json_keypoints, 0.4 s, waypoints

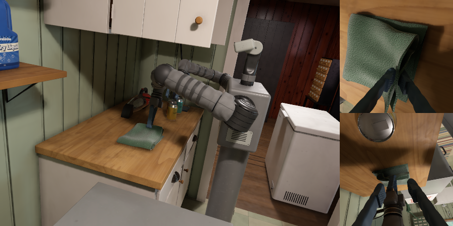R 423 -274 196, 10 67 -73, -99 14 0, 46. L 484 -48 57, 2 39 -92, 1 -92 -39, 4. Camera 140 1185 579, 18 -93 -32, -96 -23 14
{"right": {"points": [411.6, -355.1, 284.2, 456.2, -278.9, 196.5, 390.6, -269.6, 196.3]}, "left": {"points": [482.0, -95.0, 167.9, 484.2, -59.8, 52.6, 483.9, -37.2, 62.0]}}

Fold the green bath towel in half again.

{"right": {"points": [411.5, -355.2, 284.1, 456.1, -278.8, 196.5, 390.5, -269.5, 196.3]}, "left": {"points": [480.8, -110.7, 150.8, 483.4, -72.0, 36.8, 483.2, -53.5, 44.9]}}
